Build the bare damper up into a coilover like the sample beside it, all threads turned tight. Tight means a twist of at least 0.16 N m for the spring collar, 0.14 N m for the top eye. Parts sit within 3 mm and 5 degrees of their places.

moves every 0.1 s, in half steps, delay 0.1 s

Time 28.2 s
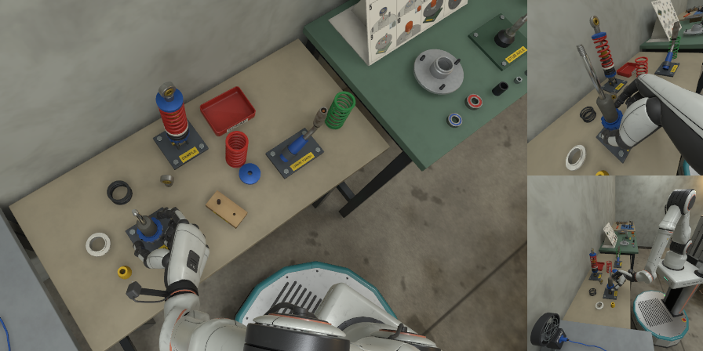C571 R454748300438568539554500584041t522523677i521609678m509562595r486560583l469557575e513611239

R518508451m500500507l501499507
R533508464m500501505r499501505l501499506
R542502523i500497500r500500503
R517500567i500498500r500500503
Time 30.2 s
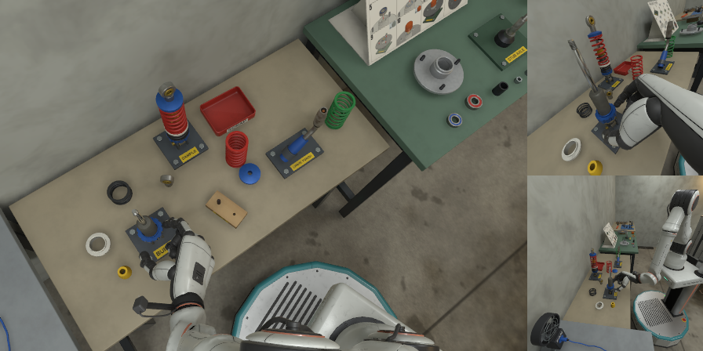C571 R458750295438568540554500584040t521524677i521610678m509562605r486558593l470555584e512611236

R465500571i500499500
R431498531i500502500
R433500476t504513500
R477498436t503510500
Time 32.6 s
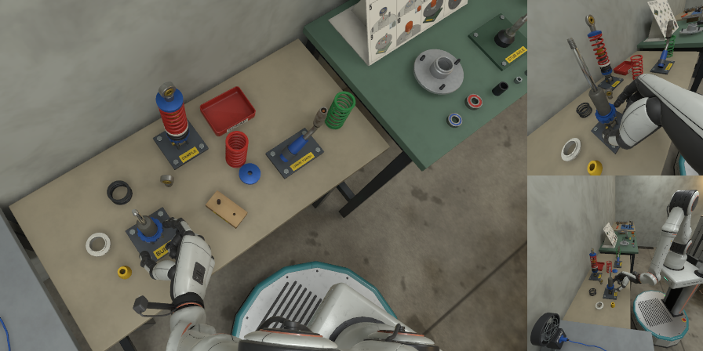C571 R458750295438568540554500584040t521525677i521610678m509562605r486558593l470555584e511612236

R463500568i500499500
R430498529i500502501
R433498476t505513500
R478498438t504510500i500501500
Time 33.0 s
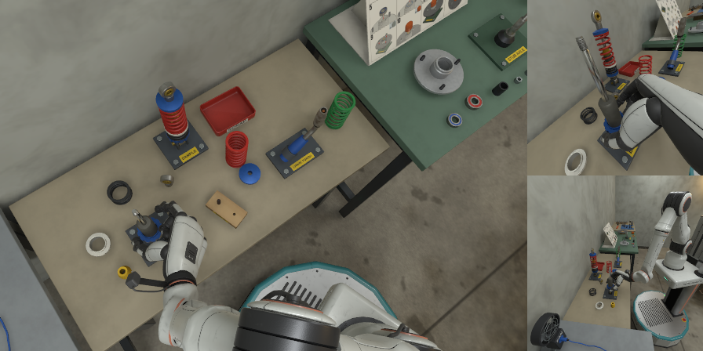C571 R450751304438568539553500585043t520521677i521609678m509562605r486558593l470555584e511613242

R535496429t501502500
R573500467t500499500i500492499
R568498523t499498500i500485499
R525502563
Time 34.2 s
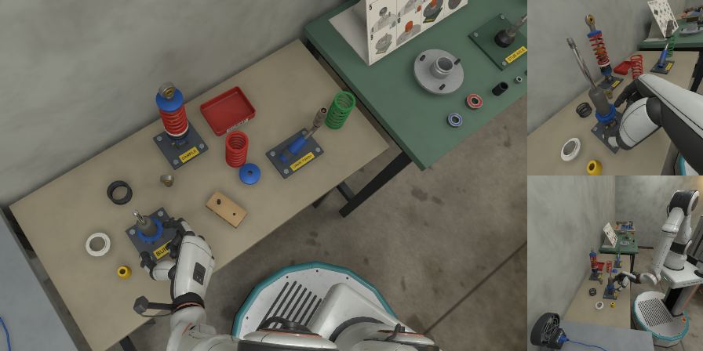C571 R458751295438568540554500584040t522524676i521610678m509562605r486558593l470555584e511612236

R464500569i500499500
R430496529i500501500
R432500477t504512500
R478500438t503510500i500501500
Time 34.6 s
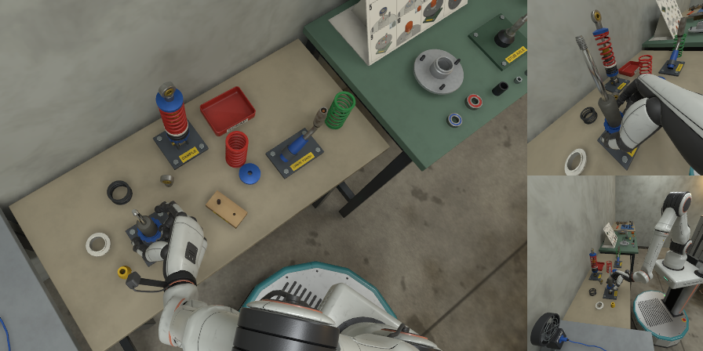C571 R450751304438568539553500585042t521521676i521608678m509562605r486558593l470555584e511613242

R536496431t501502500
R573500467t500499500
R569498521t499498500i500486499
R525500563i500495500
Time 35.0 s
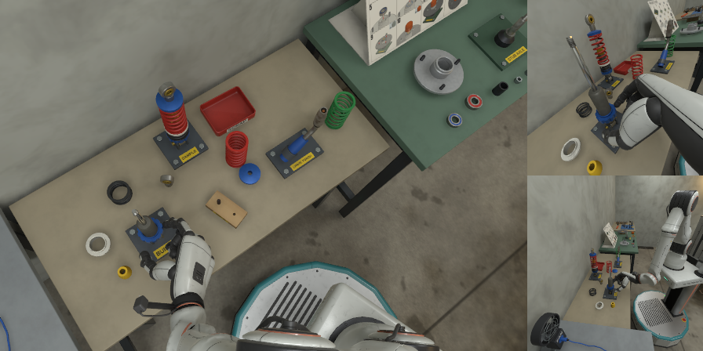C571 R458751295438568540554500584040t522525676i521610678m509562605r486558593l470555584e511612236

R463500568i500499500
R431498531i500501500
R432500479t503512500
R472498453t503509500i500501500
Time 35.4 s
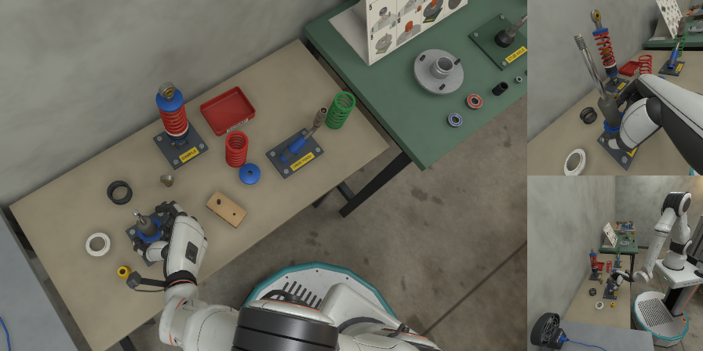C571 R450751304438568539553500585042t520521676i521608678m509562605r486558593l470555584e510613242

R519496477t501502500
R539500501t500499500
R526498504i500496500
R507498501i500499500
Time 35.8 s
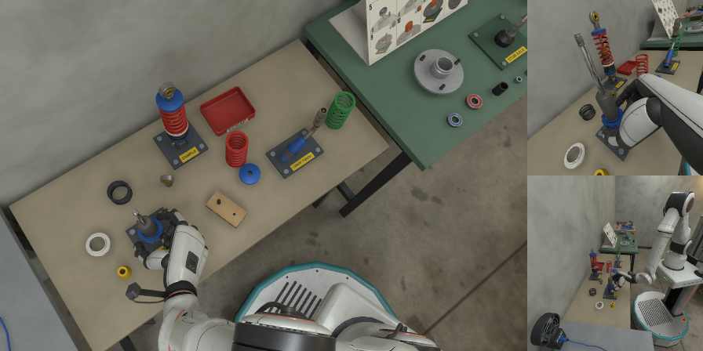C571 R453751300438568539554500584039t522525676i521609678m509562605r486558593l470555584e510613239

hold
hold
R515498468
R528498447
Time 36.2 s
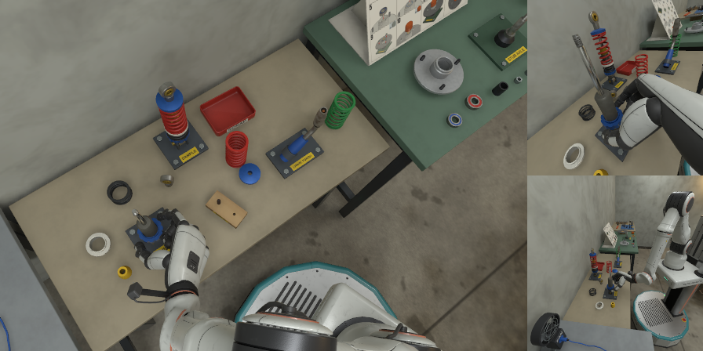C571 R454751300438568539554500584040t522524676i521609678m509562605r486558593l470555584e510613239

R540498487
R537500547
R491500571
R442500557
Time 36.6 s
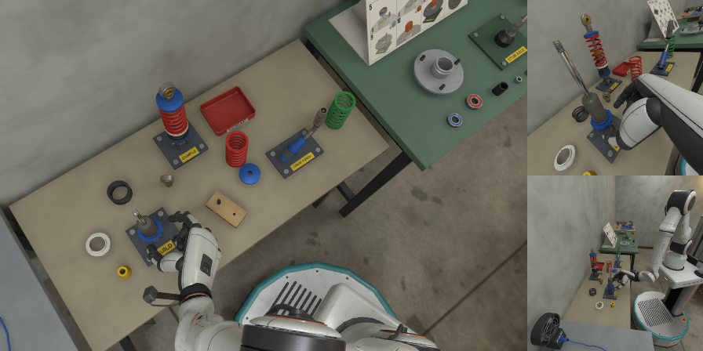C571 R460751301438568539554500584042t521522676i521609678m509562605r486558593l470555584e512612239

R427498507t503507500
R451500456t504512500
R510498431
R559500440t500501500
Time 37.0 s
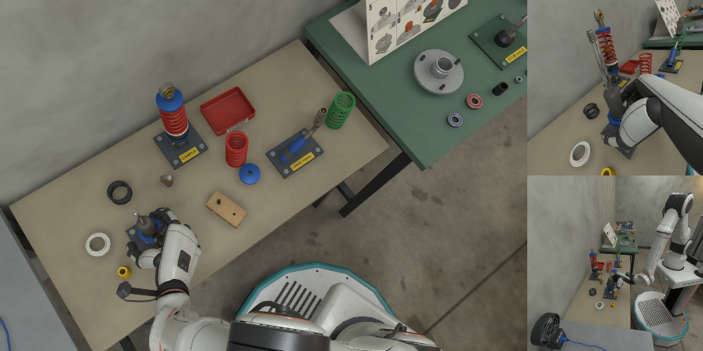C571 R448751299438568539554500584043t522524676i521616678m509562605r486558593l470555584e509614239

R575500492t499499500i500487499
R549498549i500490499
R495502571i500498500
R443500555i500501500
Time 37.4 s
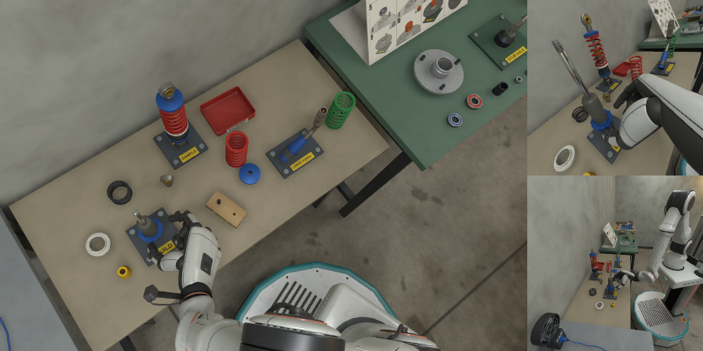C571 R460752301438568539553500585042t520521677i521607677m509562605r486558593l470555584e512612239

R426498505t504507500
R448500455t505513500
R509498429t502505500
R560498442t500501500i500499500
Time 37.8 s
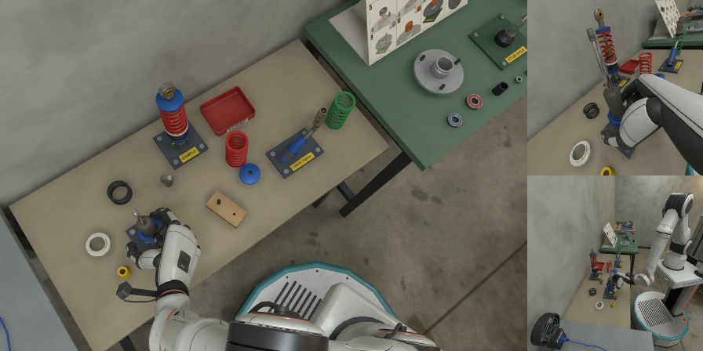C571 R448751299438568539554500584043t522525676i521617678m509562605r486558593l470555584e508614239

R577498492t499499500i500487500
R548498547i500490500
R494502572t500499500i500498500
R443500556i500501500
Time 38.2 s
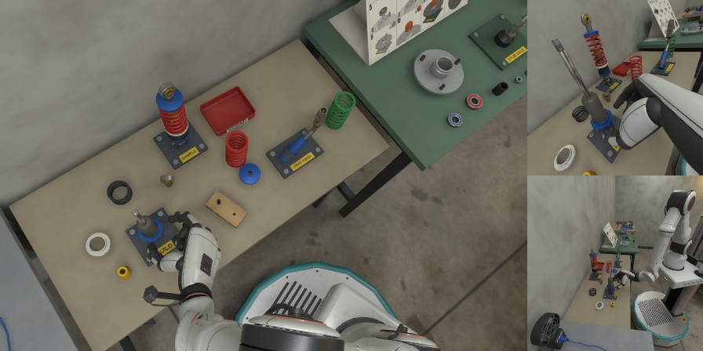C571 R460752301438568539553500585041t520522677i521607678m509562605r486558593l470555584e511612239

R428498504
R448498459t505512500
R499496461t502505500
R534496492t500504500
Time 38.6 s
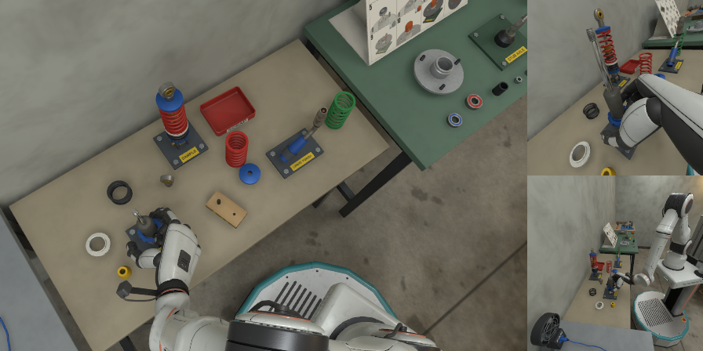C571 R448751300438568539554500584042t522524676i521613678m509562605r486558593l470555584e508615240

R538500503t499504500i500500499
R516498502t499505500i500503500
Rt500504500
R502498499t500504500
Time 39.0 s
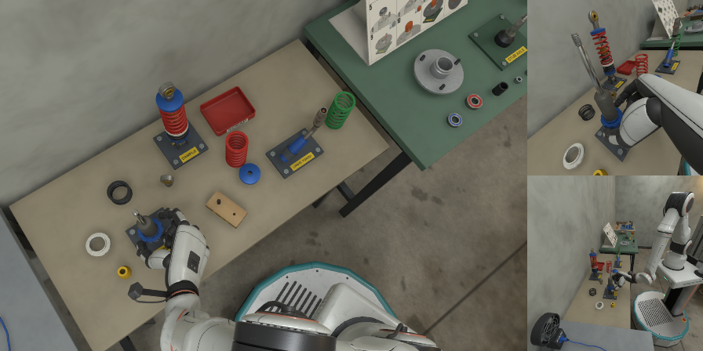C571 R453752300438568539554500584037t521529677i521613678m509562605r486558593l470555584e510613240

Rt501505499i501493500m500500499
Rt501515497i501482498m500500496r500500496l500501497
Rt502525494i502473496m500499495l501500496
Rt502527493i502476495m500500495r500500496l501501496
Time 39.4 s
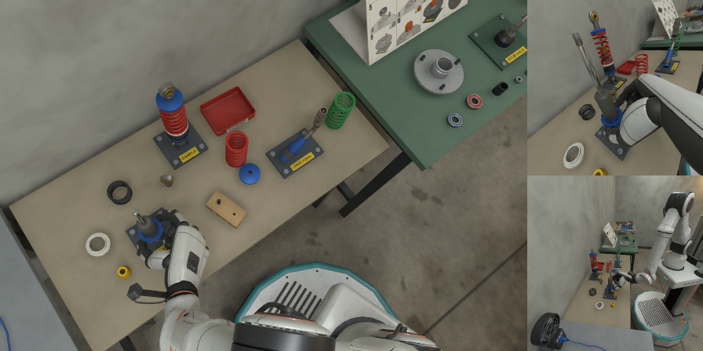C571 R453752300438568539554500584030t521532676i522606678m509562603r486558591l470556583e510613239

Rt503531492i503473494m500500495r500500496l501501496
R503498501500502500500m500500496r500501496
R502498499500514500500m500500496r500501496l500501497
R501498497500526500500m500500496r500501496l500501497
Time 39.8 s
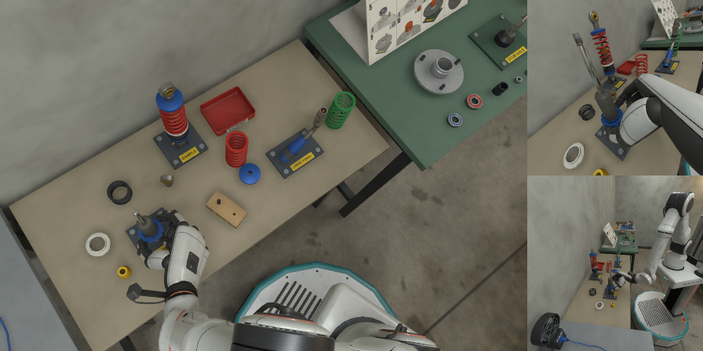C571 R453752300439568540555500583029t521532676i522604678m509562597r486558586l470557578e510613239

R498498496500532500500
R498498496500534500500m500500496r500501496l500501497
R498498496500534500500
R498500496500536500500m500501497r500501497l500501497
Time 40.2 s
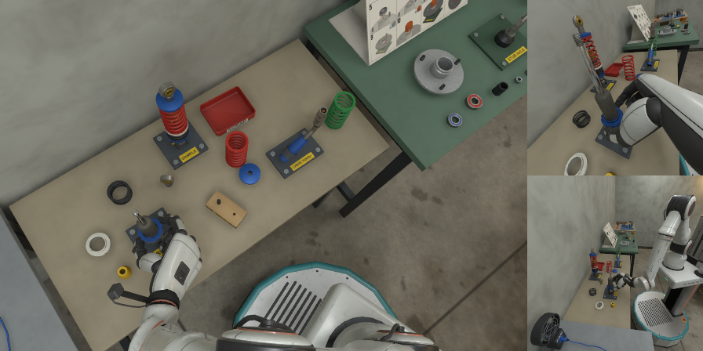C571 R453751300450568553573500569029t520533676i522605678m509562592r486559582l469558574e506616236

R498500496500536500500
R500500496500534500500m500502498r499502498
R500500496499530498500
R501500497499526498500
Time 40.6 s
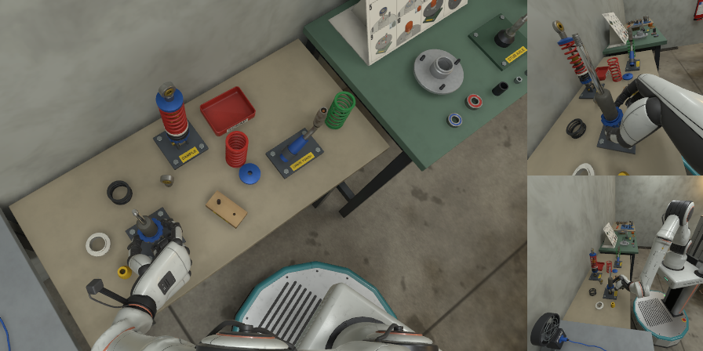C571 R452751300464568564587500549030t518534676i523606678m509564589r486560580l469559572e501621235

R504502498500518500500t508529493i502471493
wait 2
Ri502474494
R502500506t505522496i501480496
Rt502507499i501493499
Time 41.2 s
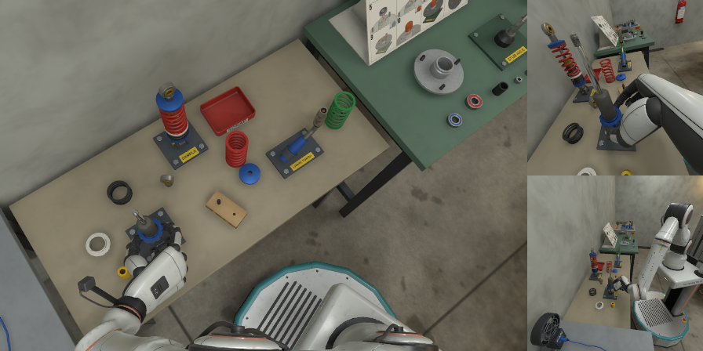C571 R453751299470568567591500541030t519533676i522605678m509564589r486561579l469559572e499624235

Rt500499500i500501500
Rt500499500
Rt500499500i500502500
Rt501499500i500502500
Rt501497500i500504500
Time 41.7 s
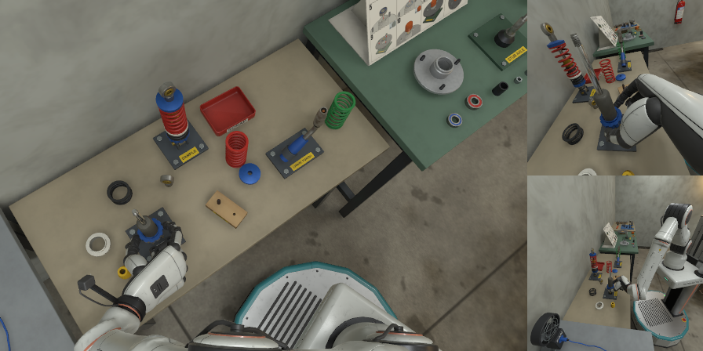C571 R453751299471568567592500540034t518530676i522607678m509564589r486561579l469559572e498624235

Ri500503500
Ri501500500
Ri500498500
R504496498t501496500i500501500m500499503r501499502l500499502
R509484485t501493500i499504500m500499508r501496504l499499502
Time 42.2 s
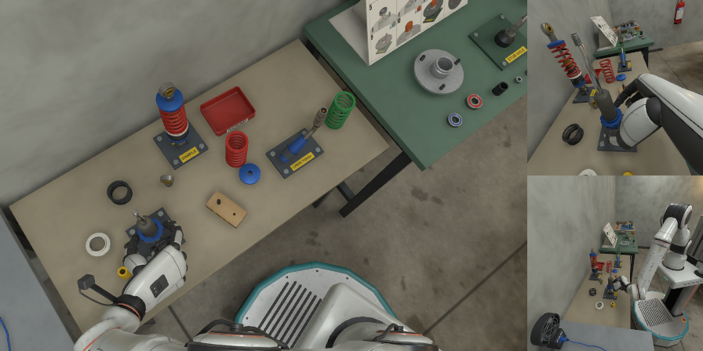C571 R453752300471568567592500540037t519527676i523608678m509564589r486561579l469559572e498625235

R516468471t501493500m500499508r501497509l500497507
R528456462t501496500m500500509r500499506l500498505
R543452462m500500508r499500504l502498508
R567454478500498500500m500499507r499500503l502499506
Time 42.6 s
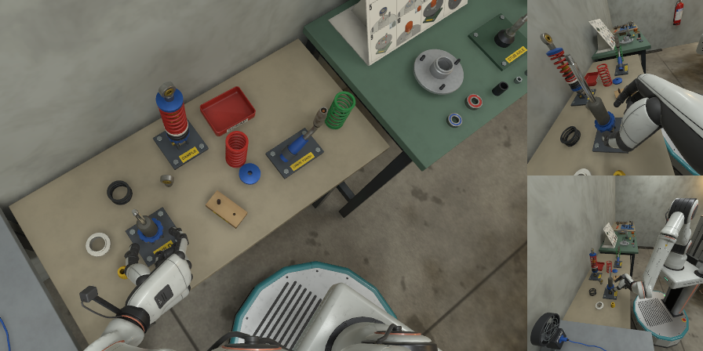C571 R457744293470568567592500540046t520520676i522612678m509563599r487558587l468556578e503619232

R587460500497494499500
R590472527496484500500r500500503
R580484545496476500500r500500503l500500501
R559494553495472498500t501500501r500500503
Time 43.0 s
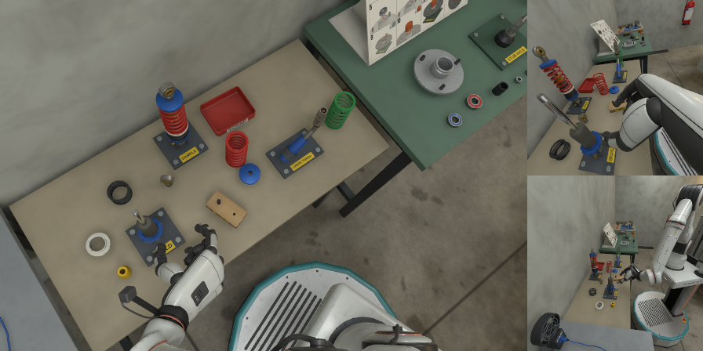C571 R474737295464570562587502549045t521520676i522613678m509562605r486557591l470555584e518607232

R537498556495468498500m500500501
R516500554494466496500
R504500550494466496500r500500501
R494502548494466496500
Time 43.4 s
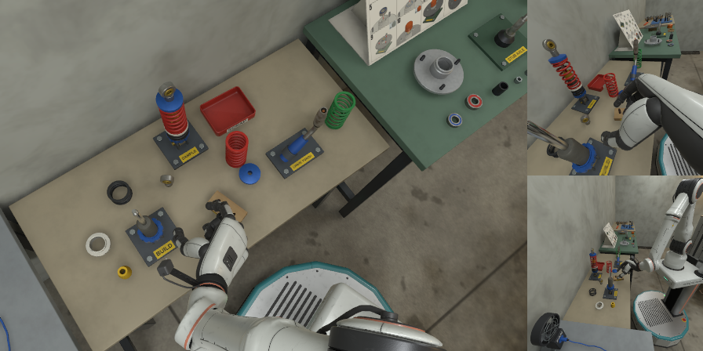C571 R479738305451573548572503569045t521520677i522613678m509562606r486557593l469555584e531600238

R486504545494466496500
R477502542494464496500
R470502543496464495500
R468504542496464495500
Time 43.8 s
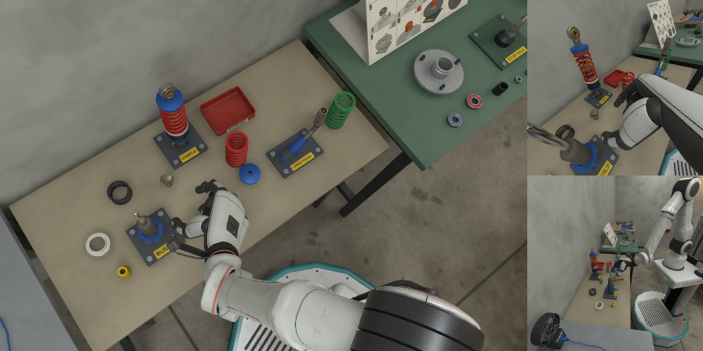C571 R475739314443577529551506586045t522520677i522613678m509562606r486557594l470555584e537598243

R464506537496466495500
R457504538496464495500
R453506537498464494500
R450506536498464494500
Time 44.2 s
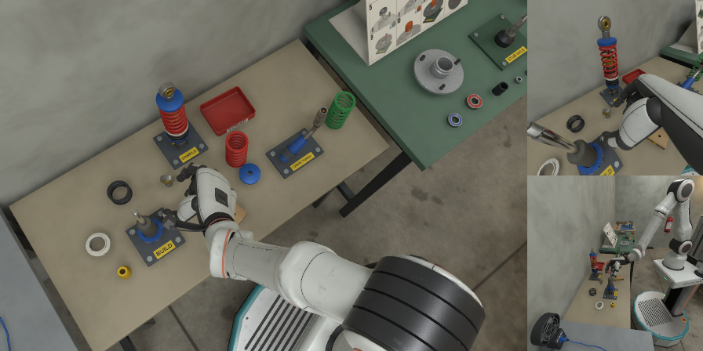C571 R466741321441580510527507596045t522520677i522613678m509562606r486557594l470555584e539599250

R445508534497464493500
R444508532498464494500
R442510531500466494500
R445510525500470494500
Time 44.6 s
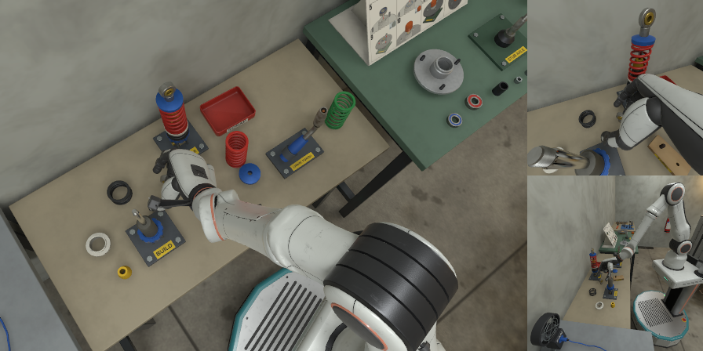C571 R454744326445583492500509600045t522520677i522613678m509562606r486557594l470555584e536603258

R448510522500472496500
R451514518499476498500
R452518514499478498500
R455520510501482497500
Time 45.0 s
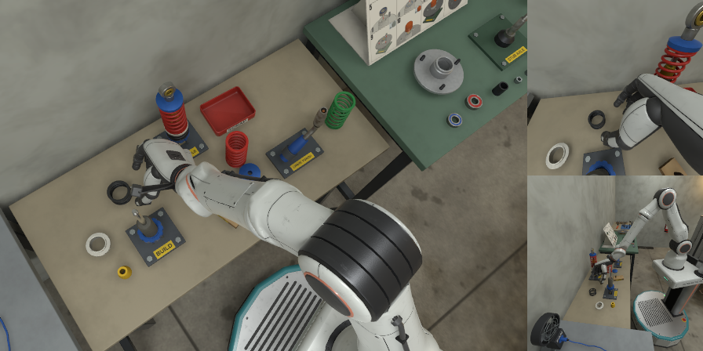C571 R443748330452585481480511597045t522520677i522613678m509562606r486557594l470555584e530608265

R466520506502488499500
R475516502500492500500
R487508501
R494502502
